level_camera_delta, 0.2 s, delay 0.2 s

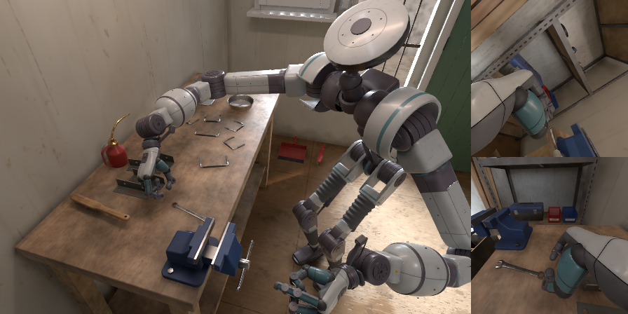R -249 745 735, 46 85 -27, -49 -1 -87, 11, tips 24 36 133, 26 80 135, 8 54 93. L 113 695 365, -98 4 21, 21 2 98, 0, tips 29 -54 100, 26 -60 154, 8 -54 93. Camera 801, 0 62 79, 100 0 0

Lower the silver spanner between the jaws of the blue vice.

R491518516501502498500t500500500i500500500m500500500 L500500500t500500500i500501500m500500500
